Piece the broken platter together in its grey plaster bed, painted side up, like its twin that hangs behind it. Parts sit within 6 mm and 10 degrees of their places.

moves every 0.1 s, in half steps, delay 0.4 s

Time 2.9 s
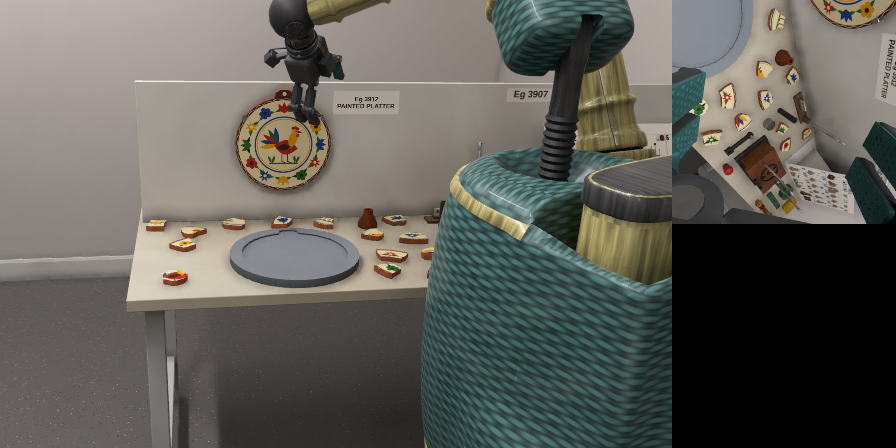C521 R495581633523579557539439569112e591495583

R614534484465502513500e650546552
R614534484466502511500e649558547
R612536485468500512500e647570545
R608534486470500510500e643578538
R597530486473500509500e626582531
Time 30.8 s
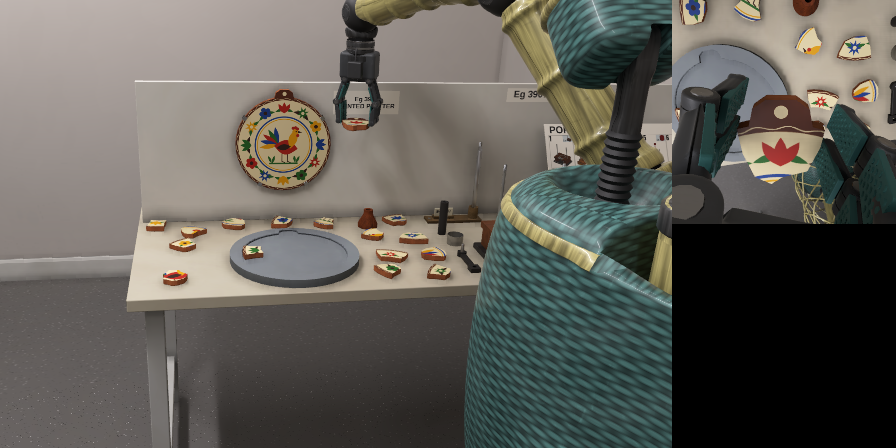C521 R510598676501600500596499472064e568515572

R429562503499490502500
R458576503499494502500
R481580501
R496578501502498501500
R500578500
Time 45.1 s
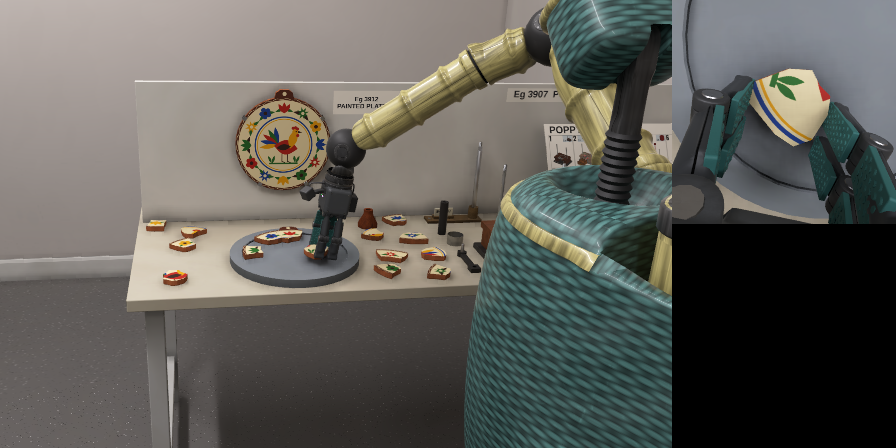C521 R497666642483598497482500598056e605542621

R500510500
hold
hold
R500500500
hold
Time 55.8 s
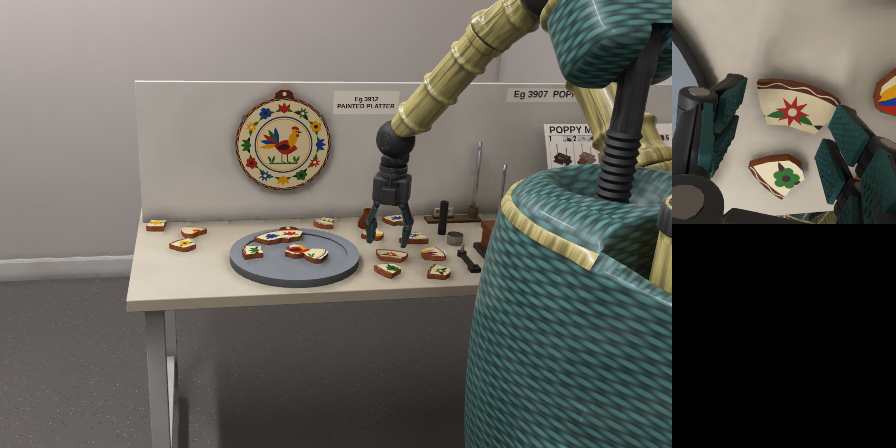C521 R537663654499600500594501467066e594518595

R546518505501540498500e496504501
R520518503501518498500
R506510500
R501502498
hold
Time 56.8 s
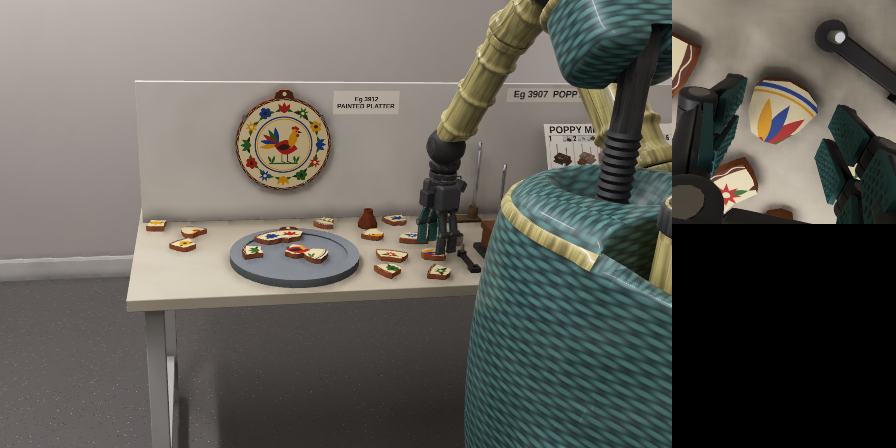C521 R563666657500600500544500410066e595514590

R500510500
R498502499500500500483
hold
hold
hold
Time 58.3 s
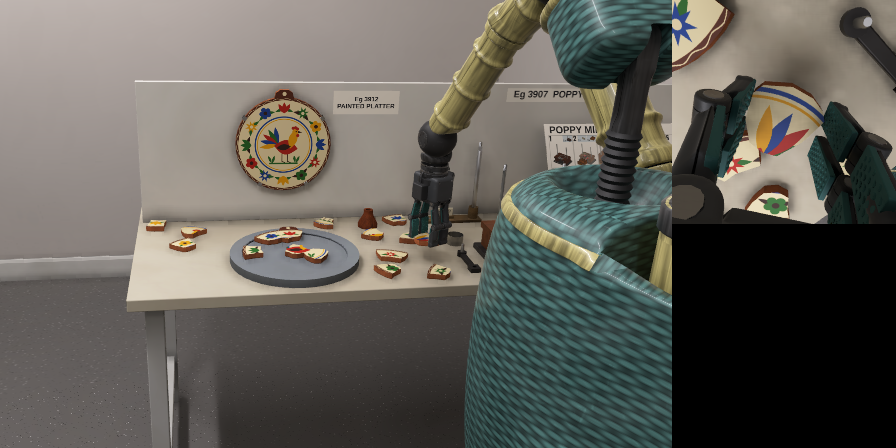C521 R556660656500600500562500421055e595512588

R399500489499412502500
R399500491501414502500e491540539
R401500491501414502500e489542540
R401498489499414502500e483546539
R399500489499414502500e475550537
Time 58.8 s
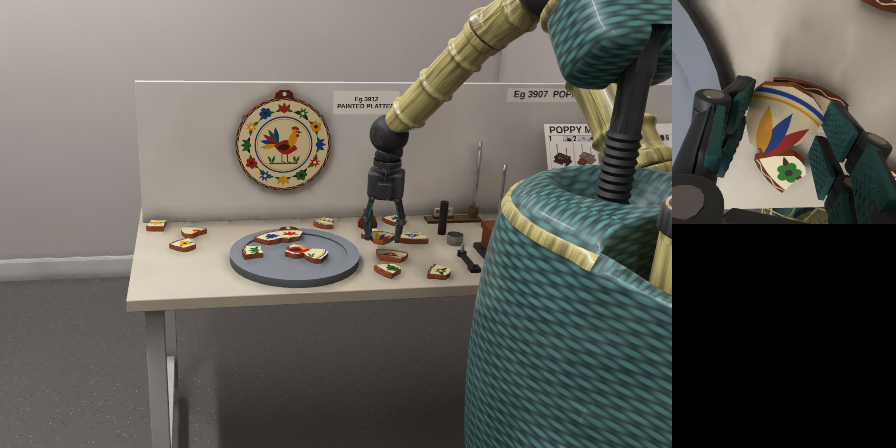C521 R528660654501600499600499494055e594518595

R401500489500412500500e471554536
R401500489502412501500
R401500489501414502500
R401500489499414502500
R405502490499418502500
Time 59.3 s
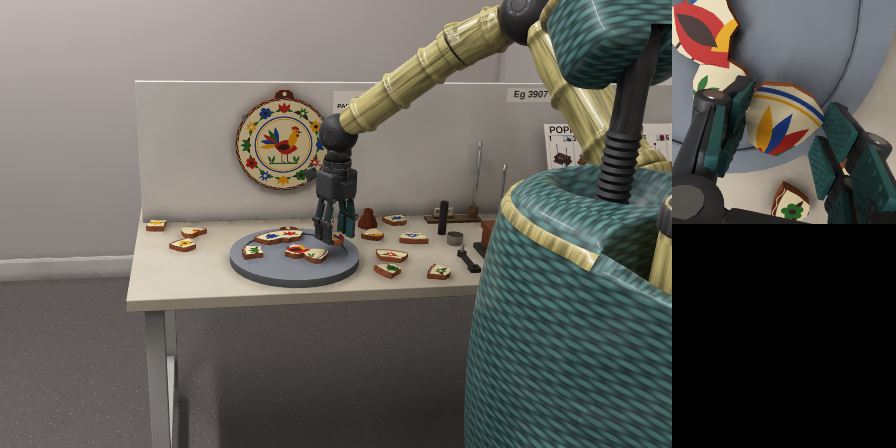C521 R500660651501600500571500570055e588531606

R415506491499426502500e460562518
R441514494501450502500
R472522496501474502500
R490514497
R498504499500498500500
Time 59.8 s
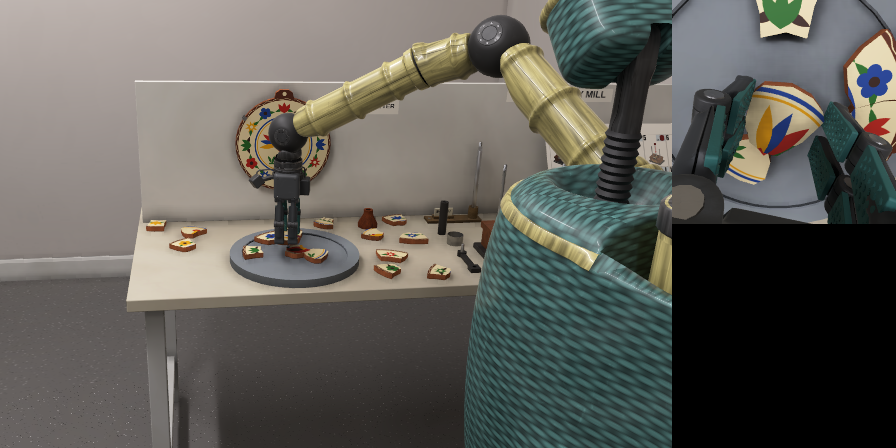C521 R473660648501600500498500600055e576547613

hold
hold
R502502499
R504506499500498500500
R502512499
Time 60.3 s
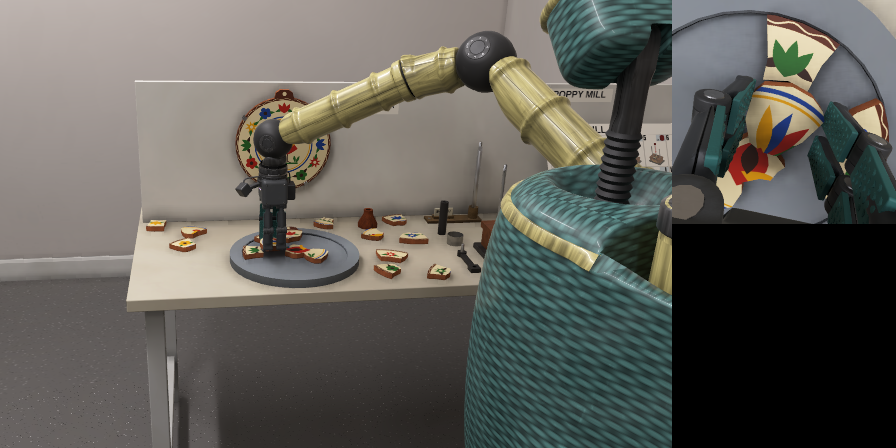C521 R467664647500600500479500598055e571555614

R501516498
R501516498
R500512500
hold
hold
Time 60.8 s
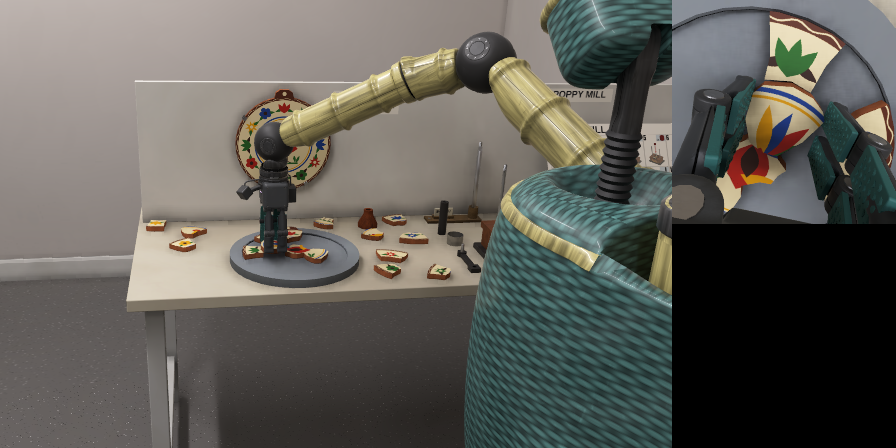C521 R468666647500600500478500598055e571555615

hold
R501500498500500500510
R501500498500500500507
hold
hold
R500490500
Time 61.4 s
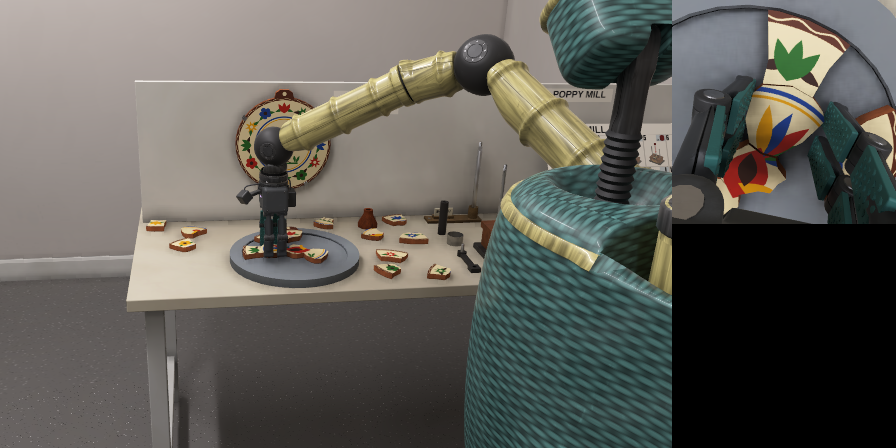C521 R468668647500600500478500598055e571556615

R500474500
R500452500500500500496
R500428500
R502412501e522464489
R506410502500502500500e525464490
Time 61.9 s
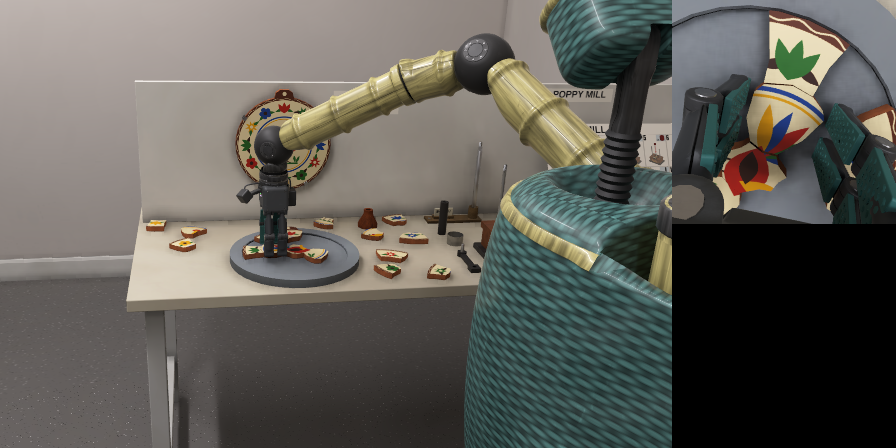C521 R468666647500600500478500598062e571556615

R519412507500506500500e532460490
R539418515500512500500
R565434526500520500500
R591460538498528499500
R606484544498534499500
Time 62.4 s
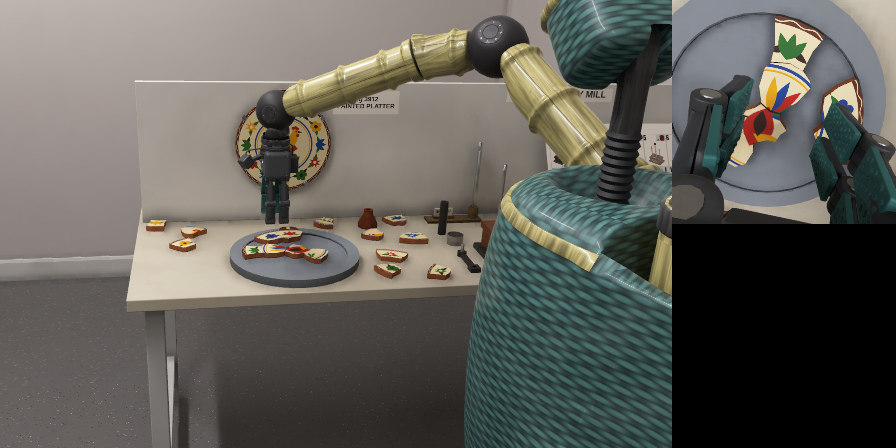C521 R469645647500600500479500598058e576547612

R612496546500536500500e585470509
R612498546501536498500e585476509
R614498546499536498500
R614500546498536499500
R614500546500534500500
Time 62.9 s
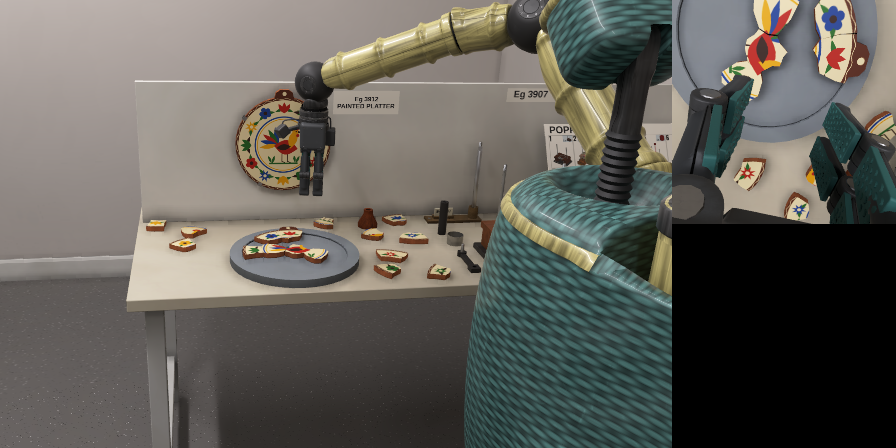C521 R492633657500600500504500600058e593535611

R614498546501534498500e575484498
R612498546501536498500e573488499
R612500546501536498500e569490496
R614500546501536498500
R614498546501536498500
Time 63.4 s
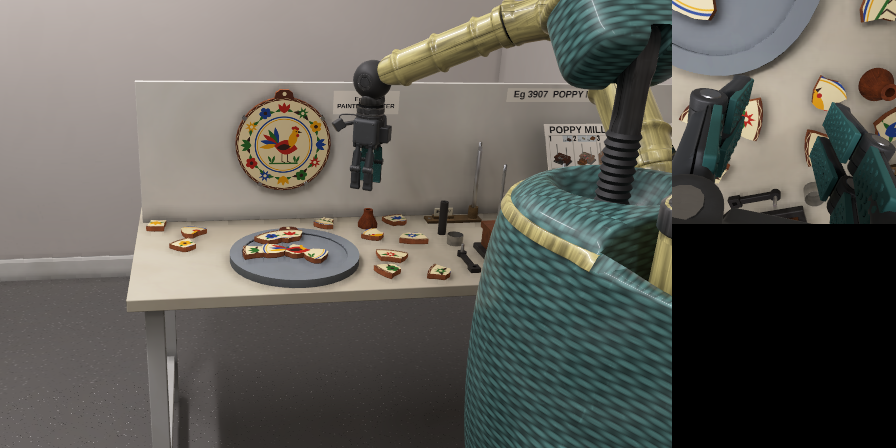C521 R523633670499600500537500593058e616528613

R612500546499534498500
R612500546498534499500e563502497
R613500548500536500500e564504495
R616500547501536498500e556502493
R612498546501536498500e550502493
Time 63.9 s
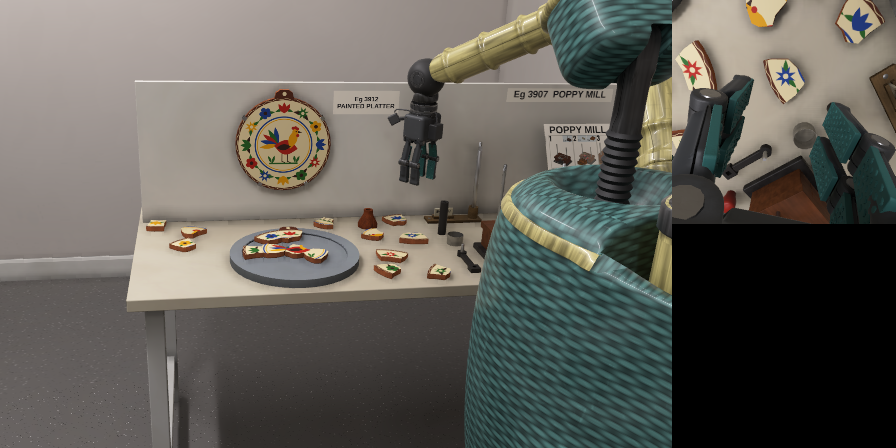C521 R555633683500600500567500574058e636525611

R610498545501534498500e547504494
R612498546501534498500e545508494
R614500546501536498500e543510495
R612500546501536498500e540512499
R600498557501532498500e527518507
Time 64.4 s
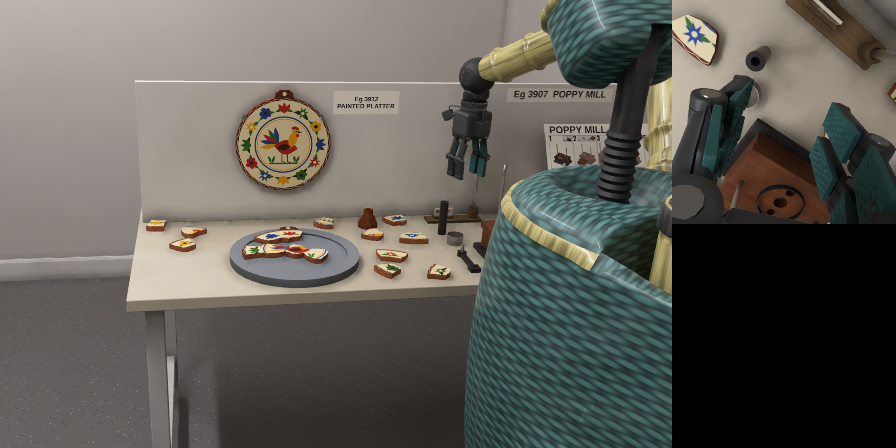C521 R587633696499600499588501547058e653526610

R584500571501528498500e508530523
R555520571501520498500e492538535
R519552553e482542541
R498570529e482538536
R492570512502500499500e487530525
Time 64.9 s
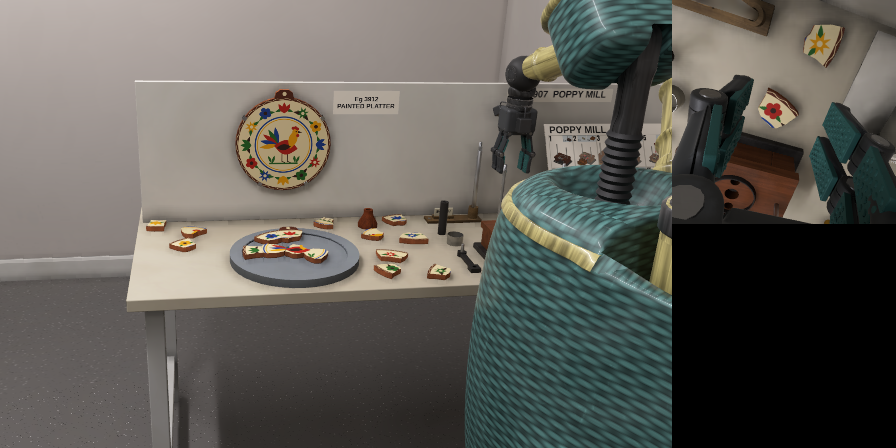C521 R617633711500600499599501516058e665530610

R495562503
R496558499
R497556497
R498556499
R500550500
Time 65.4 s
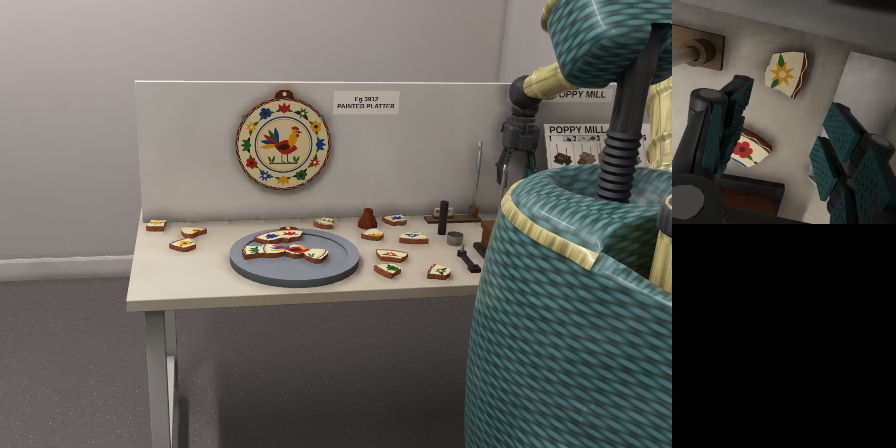C521 R622648722500600499600500509058e662541619

R499540498
R499528498
hold
hold
hold
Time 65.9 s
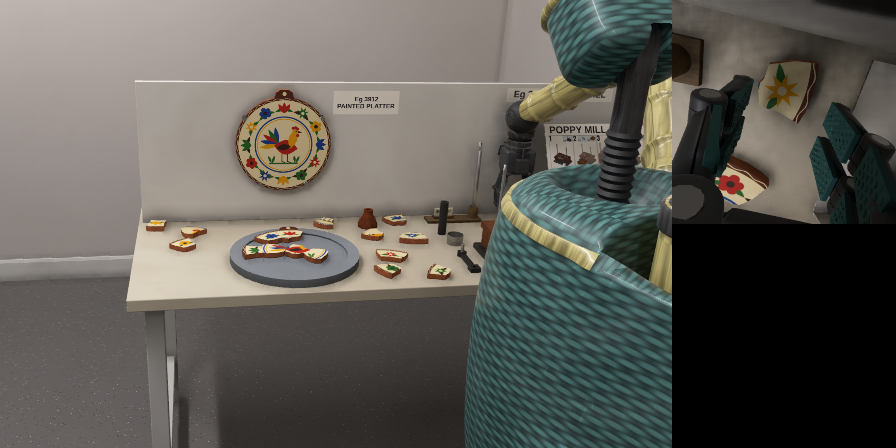C521 R621664722500600500600500510058e660547624

hold
R497506497
R493514496
R492516498e502512507
R496514499e505512505
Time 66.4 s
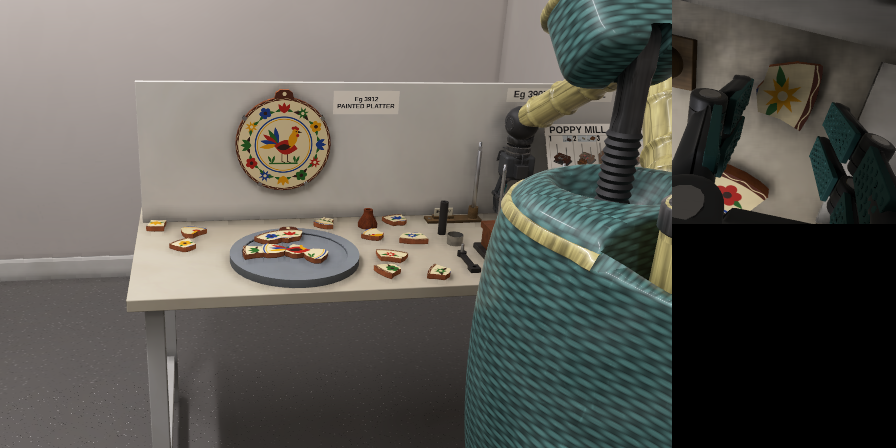C521 R621666722500600500600500510058e660548625

Re501506502
R501500498500500500483
hold
hold
hold
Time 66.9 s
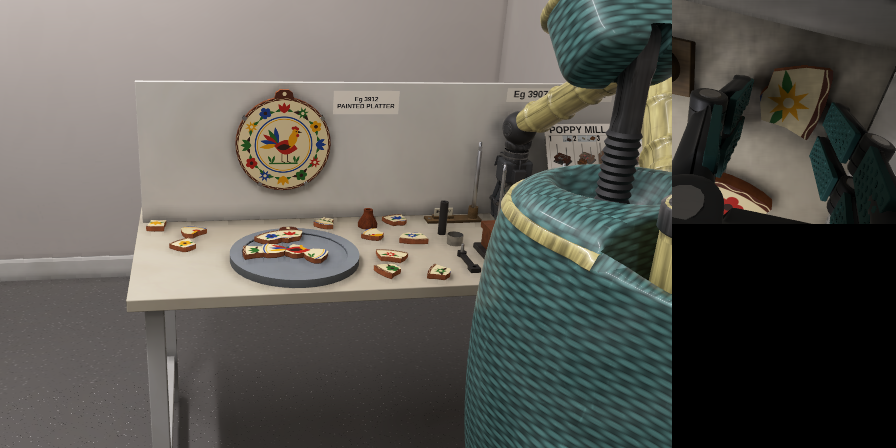C521 R620670721500600500600500510058e660550626

R500496500
R498482499500500500493
R499464498
R499438498
R501418498
R498408499
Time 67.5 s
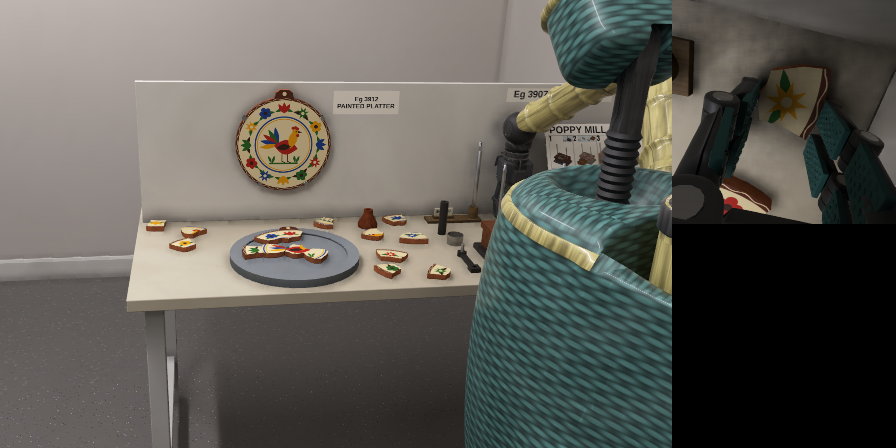C521 R620670721500600500600500510047e660550626

R499408498e509468475
R499406496
R499408487
R490424460500494500500
R475448433500484500500
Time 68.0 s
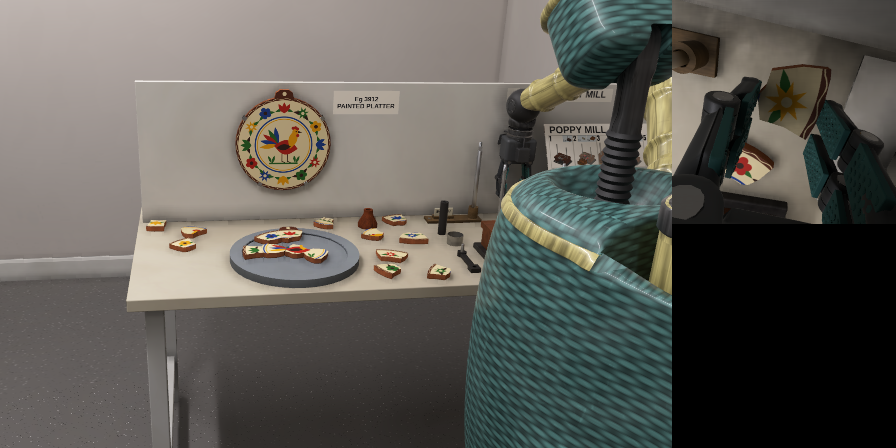C521 R620652721500600500600500510047e661542621

R440472433498466499500e507470473
R400490447498452499500e484488498
R380502461498446499500e464496509
R380502462500444500500e459502512
R382498461499444502500e459504514
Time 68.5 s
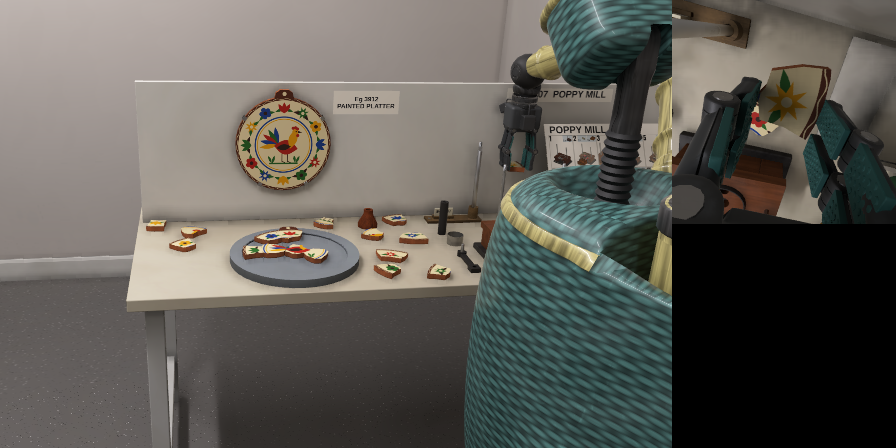C521 R618631713500600501599500515047e665530610

R382498461499444502500e456504515
R380500462499444502500e454506516
R380500462499444502500e450510517
R380498462501444502500e446510516
R382498463501444502500e442512515
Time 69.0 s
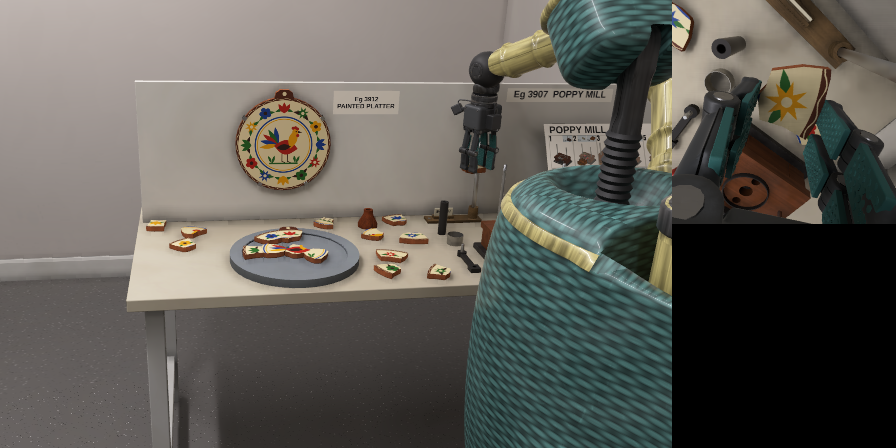C521 R588630701501600500579500561047e656529612

R382500461500444500500e439514516
R382500463500444500500e435516517
R382498463499444502500e432518514
R382498463499444502500e430520512
R382498463501444502500e426522511
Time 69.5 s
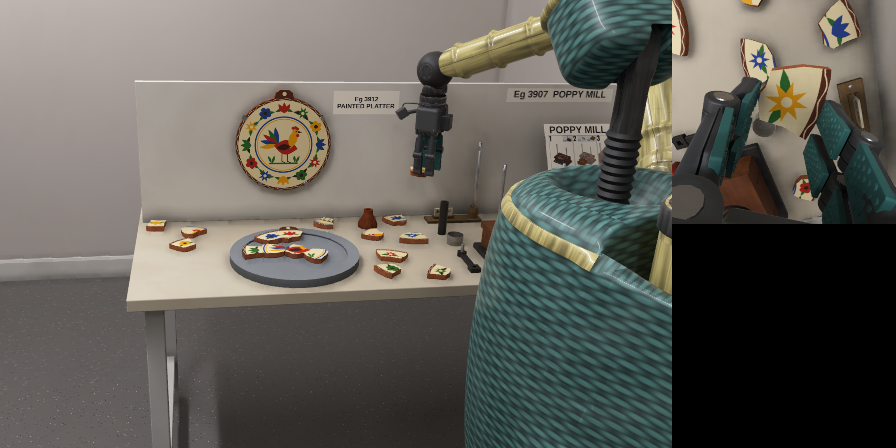C521 R555630690501600500536500593047e640531616

R382500463501444502500e425526510
R382500461500444500500e421528507
R382500463500444500500e418530504
R382500463499446502500e415532501
R384500464499446502500e414534497
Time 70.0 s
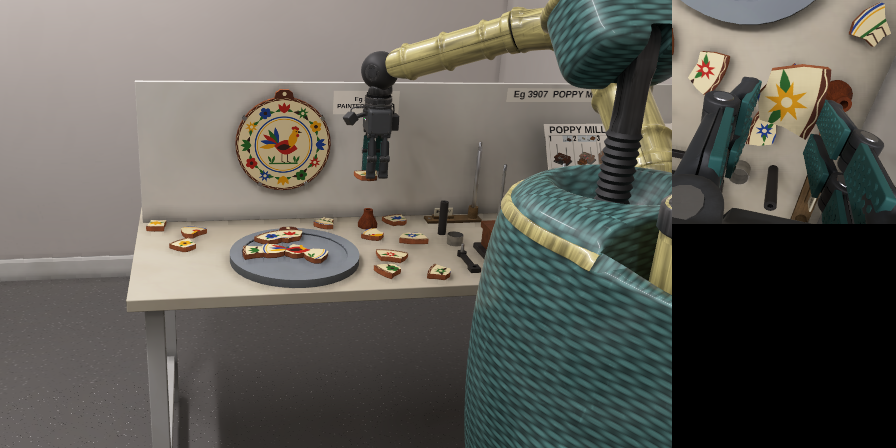C521 R522630680501600500482500598047e620536620

R384498464501444502500e410538494
R384502464501444502500e410542489
R388508463500448500500e409546485
R397516467500452500500e413550484
R425538477501464502500
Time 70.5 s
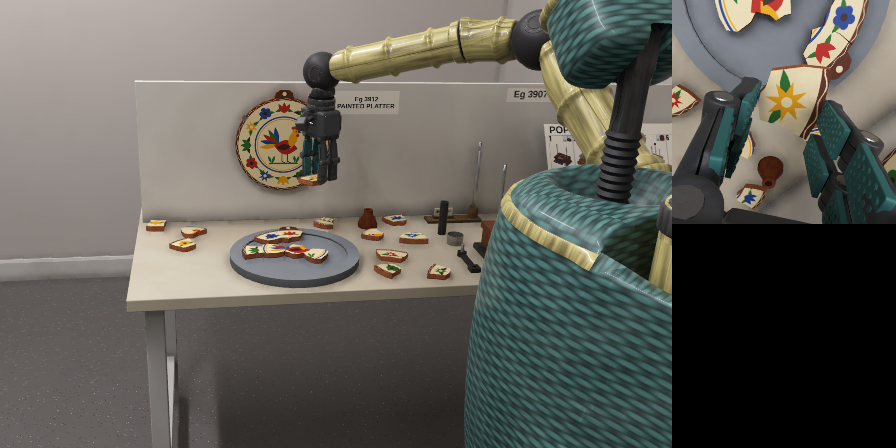C521 R489630669501600500434501575047e596545620

R458556486501480502500
R485560496501492502500
R496560499
R501556498500500500500
R502556501
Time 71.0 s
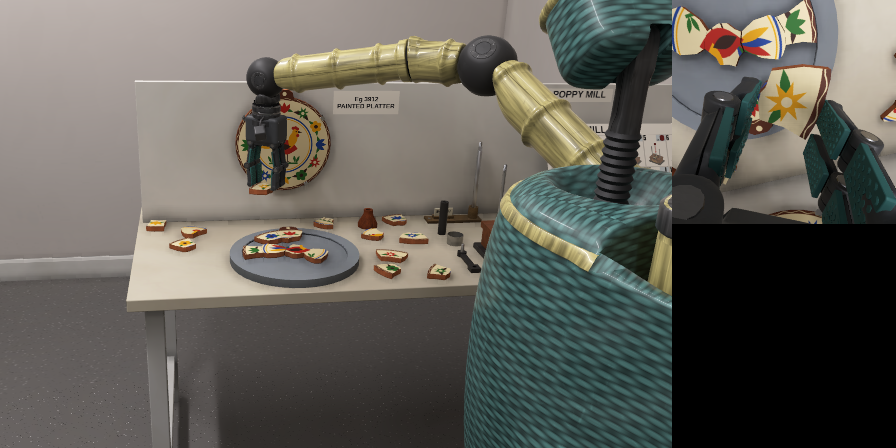C521 R461635660501600500407501537047e572558617

R500556500
R500554500e499528512
R501548498
R500538500
R500518500
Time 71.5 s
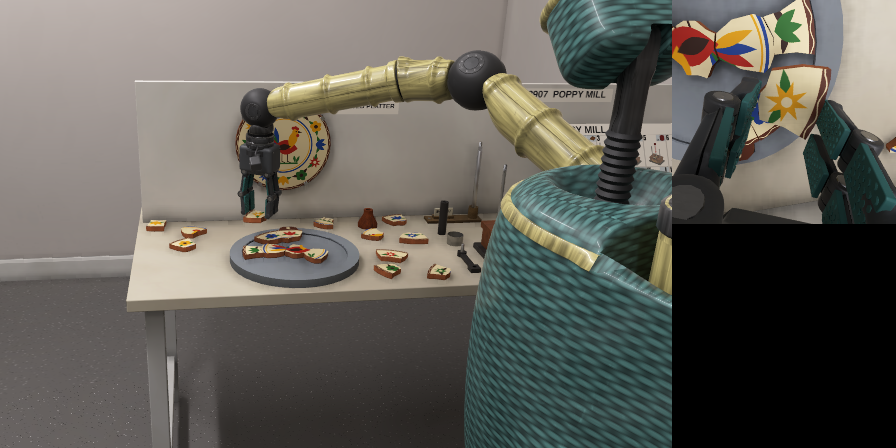C521 R459651659500600500406500534047e569565618

hold
hold
hold
R501502496
R502504494
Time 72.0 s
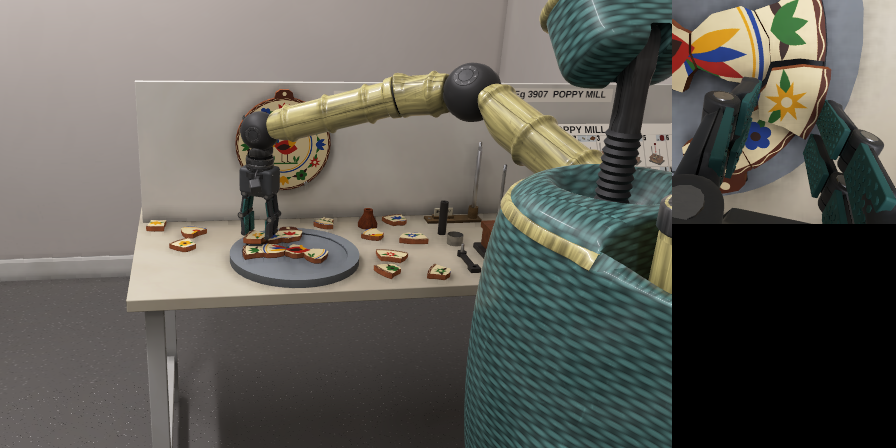C521 R459663659500600500406500534047e568571620

R501508496
R500512500
R500514500
R500508500
R501502498
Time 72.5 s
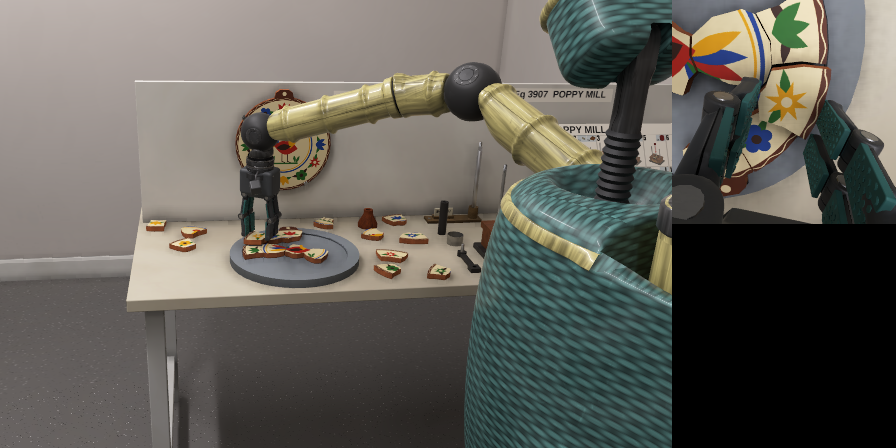C521 R459663659500600500406500534047e568570620

hold
hold
hold
R500500500500500500510
R500500500500500500506
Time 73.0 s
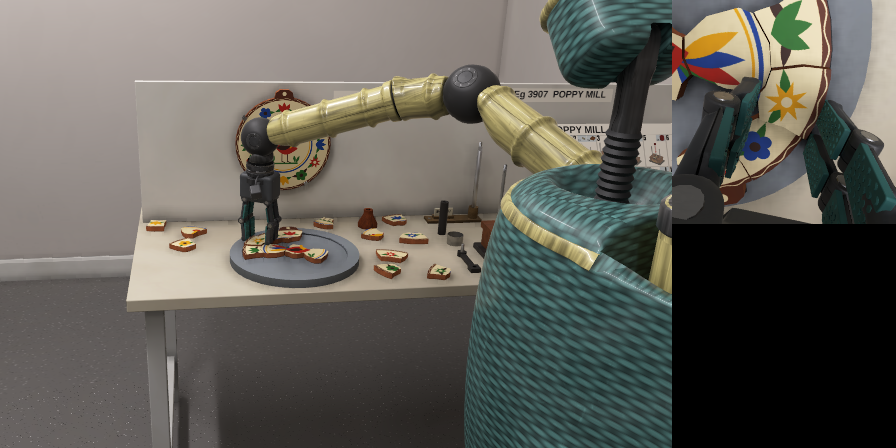C521 R459666659500600500406500534047e568572620

hold
hold
R500490500
R500472500
R500448500500500500508
R501426498
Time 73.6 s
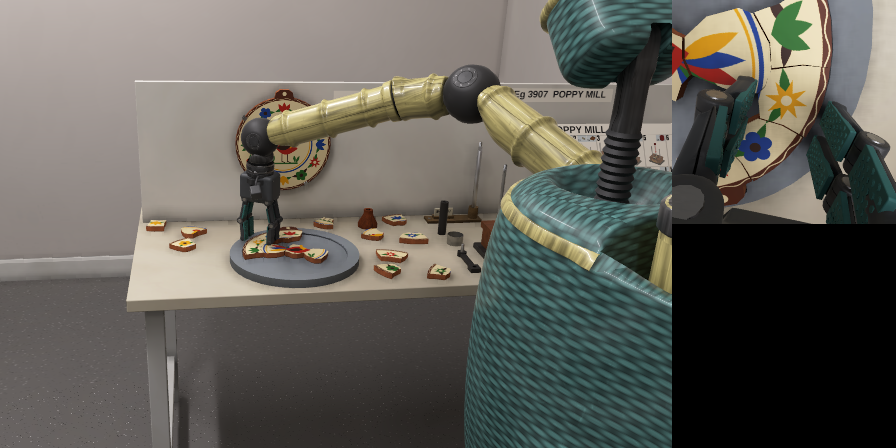C521 R459666659500600500406500534053e568572621

R504412499500502500500e515462492
R512406501500504500500e521460493
R531414509500510500500e535454495
R558426514500518500500e557446503
R590446521500526500500e582444512
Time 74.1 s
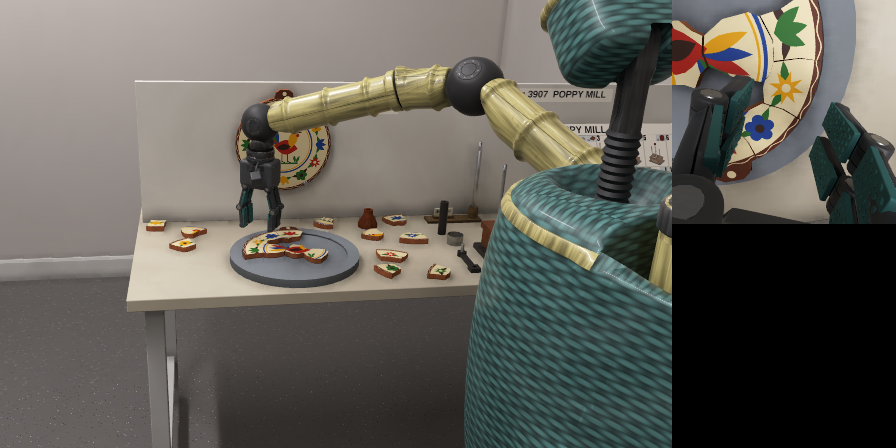C521 R459655659500600500406500534061e569566619

R609472526498530499500e597452517
R619492529498534499500e603460516
R622500530498536499500e604462512
R623500528498536499500e602466507
R623500528501536498500e600470505
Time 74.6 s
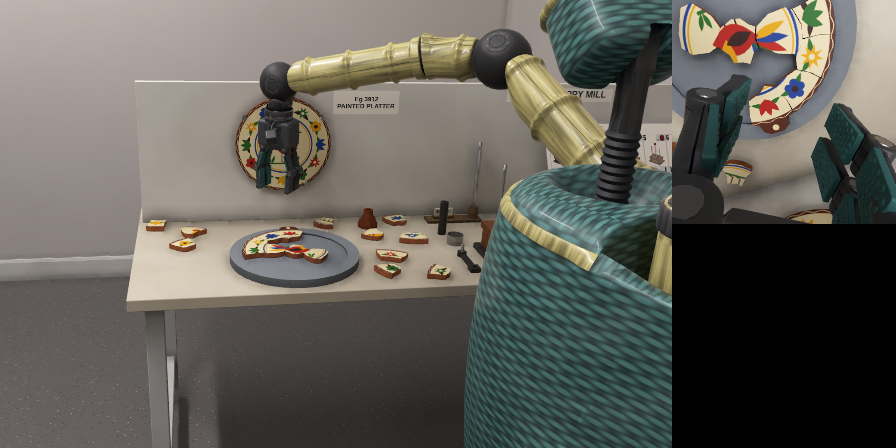C521 R472634662500600501412499547061e583552619

R623500528499536498500
R622500530498536499500
R624500530500538500500
R623500528501536498500e593486493
R621498529499536498500
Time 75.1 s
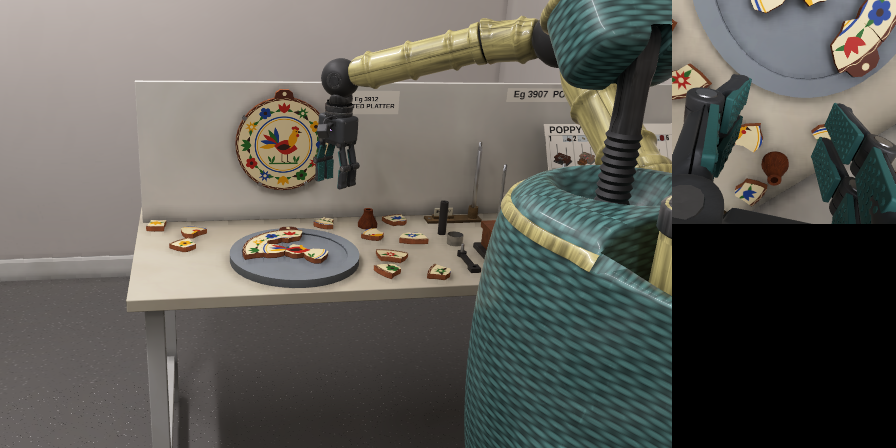C521 R506633670499600501432499573061e612542622

R622500530499536498500
R623500528499536498500
R623498528501536498500e586496482
R622498530501536498500e586502482
R622500530501536498500e580502481
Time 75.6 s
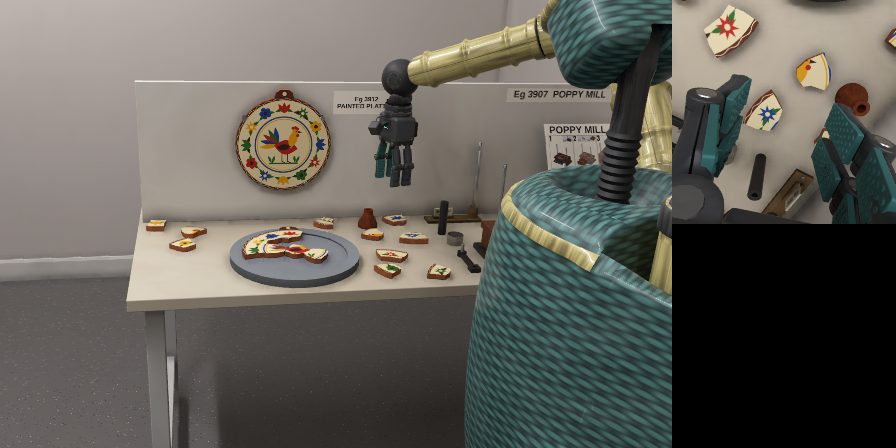C521 R540633679499600500462499592061e639537621

R620500531501536498500e576504480
R621498529499536498500
R621502527499536498500
R617510528501534498500
R601528526501530498500e555520488
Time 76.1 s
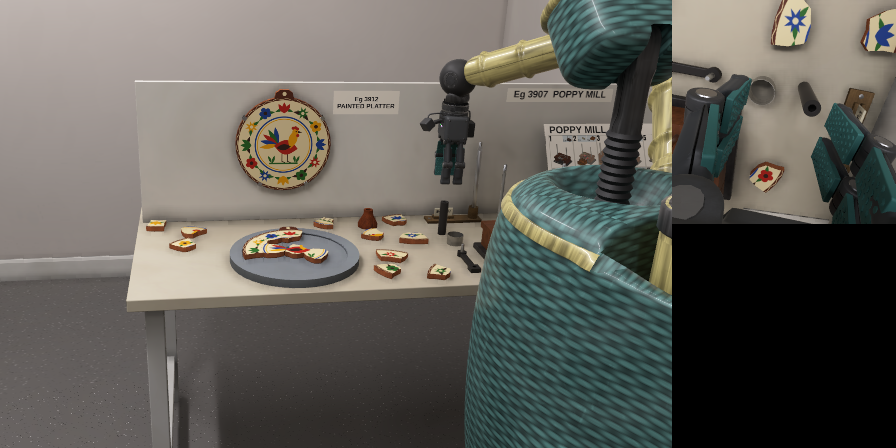C521 R574633687500600500496500600061e663536616

R578552519501522498500
R552572514501514498500
R525580507501508498500
R508580500e494526521
R501580498e494530523
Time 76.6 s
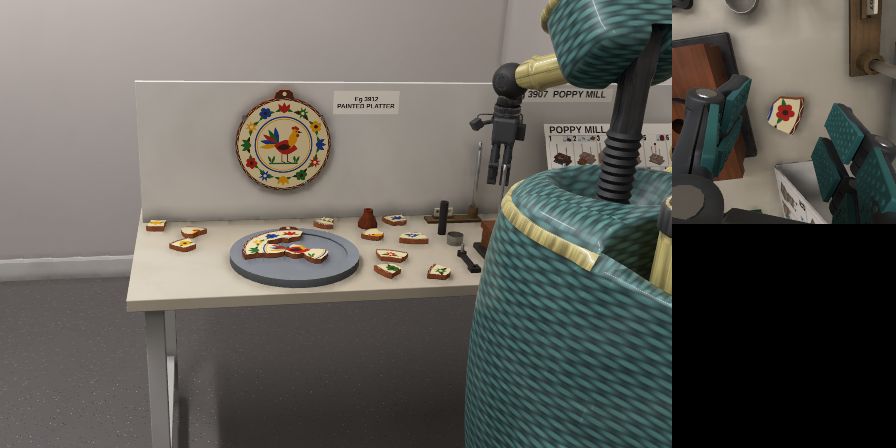C521 R606636695500600500528500596061e682539610

R500570500
R500554500
R498530499
R499510498
hold
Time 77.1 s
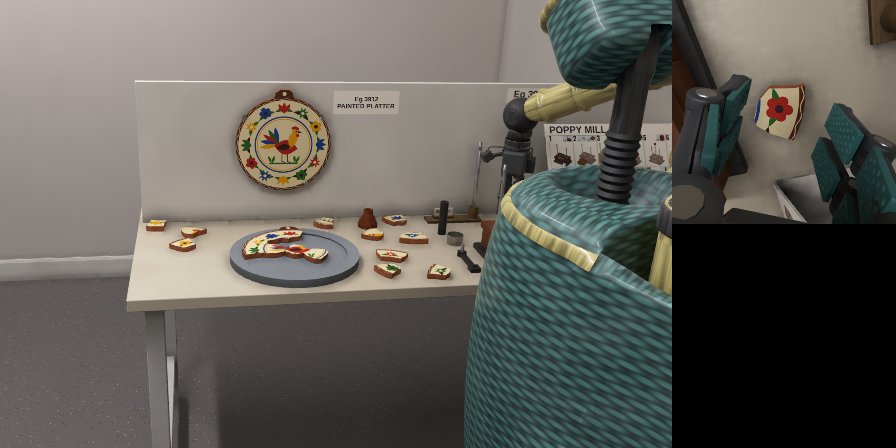C521 R614658697501600500535500594061e684547615

hold
hold
R498506499500502500500
R498514501
R498518501
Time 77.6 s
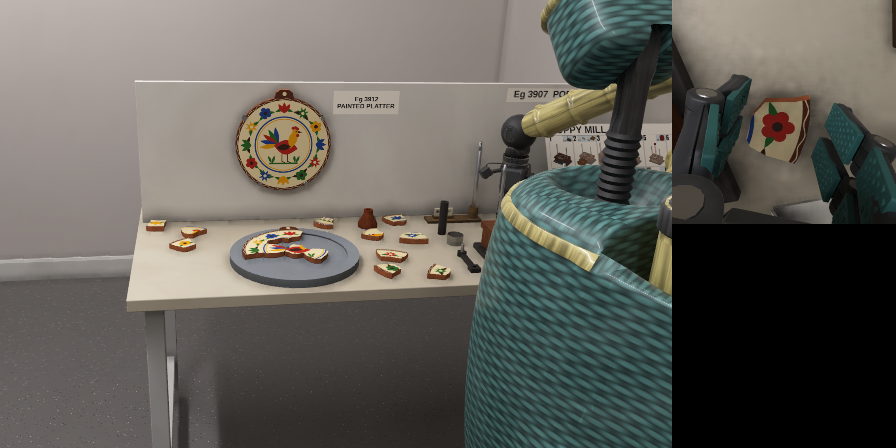C521 R614666697500600500535500594061e682550617

R498514499
hold
R501500498500500500483
hold
hold
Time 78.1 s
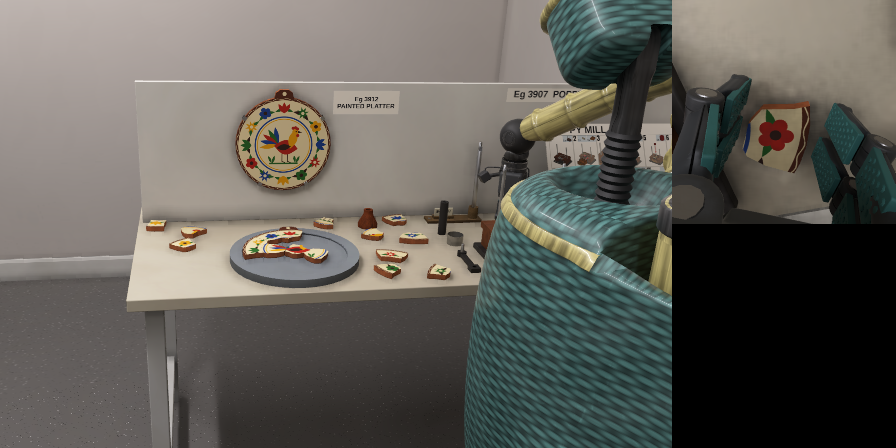C521 R613670697500600500536500593061e681551618

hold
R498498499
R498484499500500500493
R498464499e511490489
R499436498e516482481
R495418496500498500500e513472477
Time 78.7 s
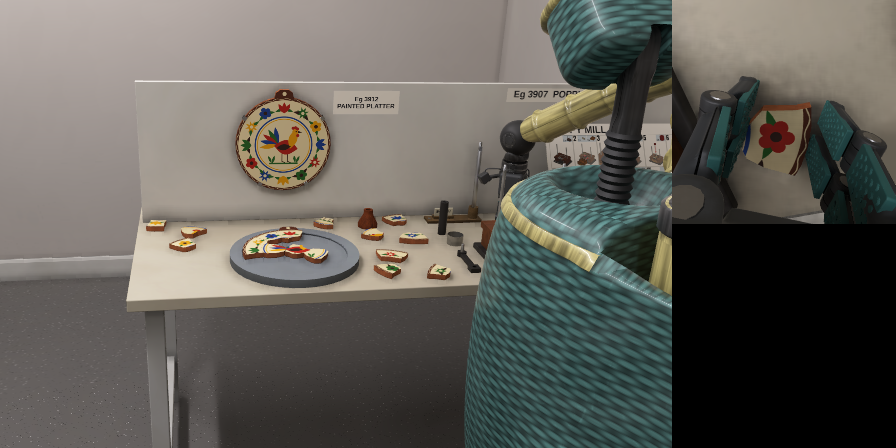C521 R614670697500600500536500593049e681551619

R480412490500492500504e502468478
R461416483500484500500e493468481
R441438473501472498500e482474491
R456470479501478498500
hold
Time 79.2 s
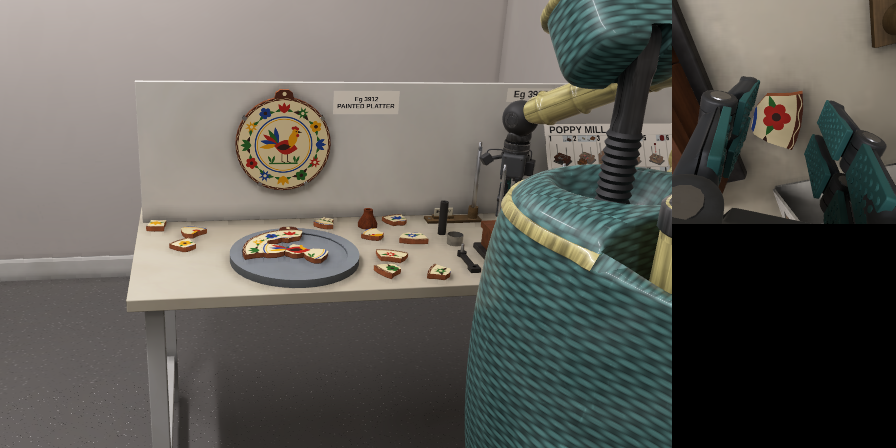C521 R613655697500600500535500594044e684547615

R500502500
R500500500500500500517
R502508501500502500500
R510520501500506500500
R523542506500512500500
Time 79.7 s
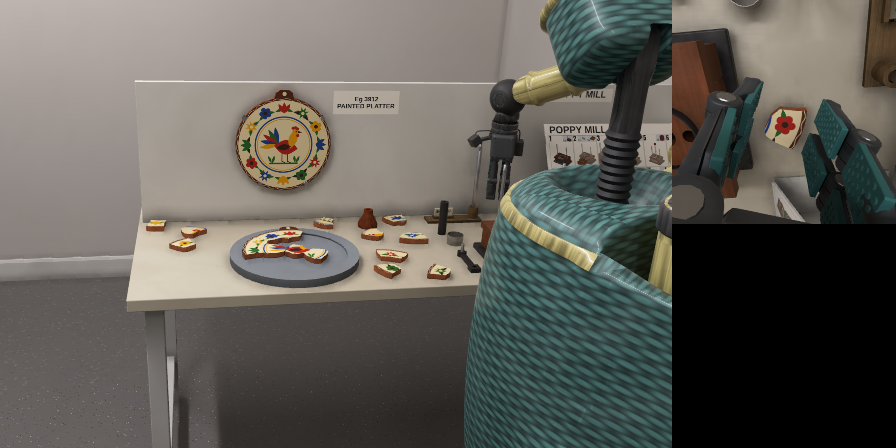C521 R604645692501600501521499598044e681541612

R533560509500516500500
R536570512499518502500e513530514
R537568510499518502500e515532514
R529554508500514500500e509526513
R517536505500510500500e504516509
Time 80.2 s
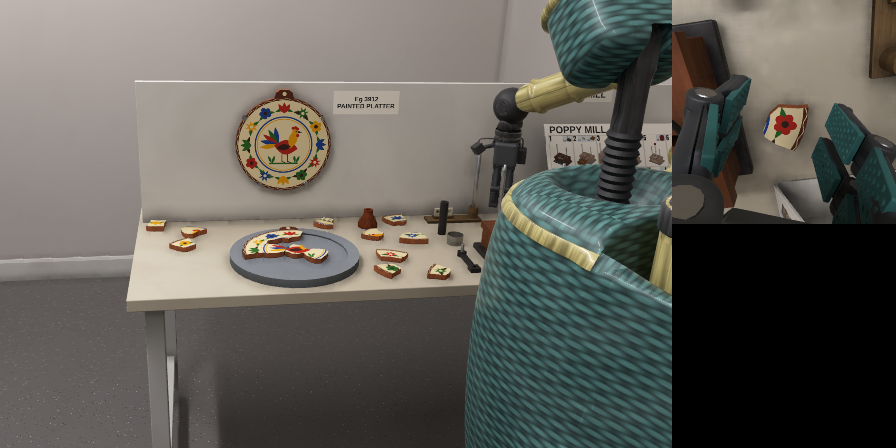C521 R607651694501600501527499596061e681543613

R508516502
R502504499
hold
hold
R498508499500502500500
